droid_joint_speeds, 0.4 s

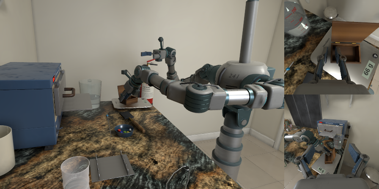R joints 24 56 30 137 -101 64 10, 447 -317 286, 88 48 -7, 48 -88 4, 96. L joints 92 0 -79 70 -105 60 12, 604 -198 53, 33 -54 -77, -85 -52 0, 22. Torso joints 273. Base. Camera 761 778 376, -25 -92 -29, -97 24 6

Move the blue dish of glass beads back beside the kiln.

[0.00, 0.00, 0.00, 0.00, 0.00, 0.00, 0.00, 0.00, 0.05, 0.02, 0.03, 0.03, 0.03, 0.05, 0.01, 0.77, 0.000, 0.000, 0.000, 0.000]
